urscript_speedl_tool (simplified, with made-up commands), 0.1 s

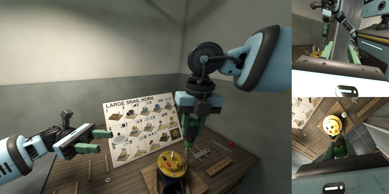R 140 208 265, 0 100 0, 100 0 -5, 32. L -124 221 236, 93 -20 -30, -30 0 -95, 46. Base. Camera 469, 0 34 94, 100 0 0

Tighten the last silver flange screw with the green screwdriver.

right: speedl(in_tool([0.000, 0.003, 0.000, -0.04, -0.02, -2.15]), a=5)
right: rq_move(255)
left: speedl(in_tool([0.000, 0.000, 0.000, 0.00, 0.00, 0.00]), a=5)
left: rq_move(148)
set_base([0.000, 0.000, 0.00])
